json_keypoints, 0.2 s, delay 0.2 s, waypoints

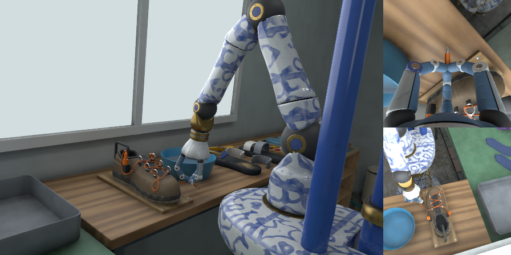R 409 21 40, 9 5 -99, -18 98 4, 0, tips 0 -7 134, 7 5 134, -6 3 133. Base. Camera -271 763 431, 67 -72 -20, -71 -69 9
{"arm": {"points": [398.3, 14.9, 159.0, 410.8, 11.5, 39.3, 407.2, 31.2, 40.0], "thumb": [0.0, -6.6, 133.7], "index": [6.6, 5.2, 134.2], "middle": [-6.3, 3.3, 132.5]}, "base": [0.0, 0.0, 0.000]}

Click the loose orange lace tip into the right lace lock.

{"arm": {"points": [458.9, 12.8, 220.8, 476.2, 11.2, 101.7, 474.0, 31.1, 102.8], "thumb": [0.0, -2.1, 130.5], "index": [1.0, 0.7, 129.9], "middle": [-2.4, 1.3, 130.2]}, "base": [-0.6, 0.0, 0.000]}
